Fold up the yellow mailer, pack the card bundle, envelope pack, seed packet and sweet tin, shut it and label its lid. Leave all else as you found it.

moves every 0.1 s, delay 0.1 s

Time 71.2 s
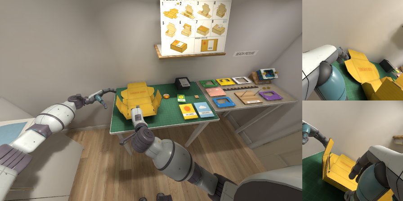C549 R477650345490586550483449584031t522532653i530583655m505584654e584658249 L418660395593534487487499401119t521535638i530351641m505349641e367610269 E491549

R499520501505499501500t500504500i500494500m500495500 L506510506500501500500t500501500
R500522498507500501500t500504500i500495500m500495500 L508508505500501500500t500502500
R501522496509500502500i500494500m500495500 L509507505499500500500t500499500
R501520496508500502500t500504500i500494500m500495500 L513505505499500500500t500498501
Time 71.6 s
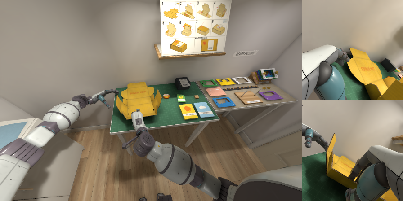C549 R476658346488581557484442580019t522537653i530576655m505577655e588658244 L420664399593533486485498401119t521532641i530355644m505355645e373612275 E491549

R501514497505500501500t499504500i500494500m500495500 L515503505499500500500t500499500i500502501m500501501
R500507499501500500500t499504500i500494500m500495500 L519502505t500501499i500499500m500499500
R499501501498500500500t500504500i500494500m500495500 L522502505t500499500e505500505
R499498502497500499500t500504500m500495500 L523501504500501500500i500499500m500499500e505500506
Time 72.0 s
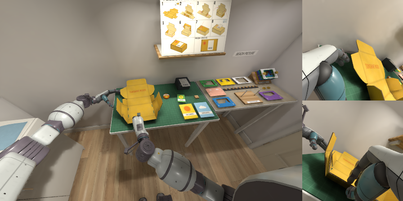C549 R476664345487577563485436575007t521542653i530569655m505571655e590658239 L427666401593533485485497401119t522530642i530356644m505355645e376614277 E491549

R500498502496500499500t500502500m500495500 L522500505
R500499502496500499500t501507498i500493498m501498499 L523502504i500501500
R500497503496500500500t502516494i499488495m501497497 L522501504m500501500
R500497504494500499500t503523491i499484492m501495496e498499512 L520501502500501501500
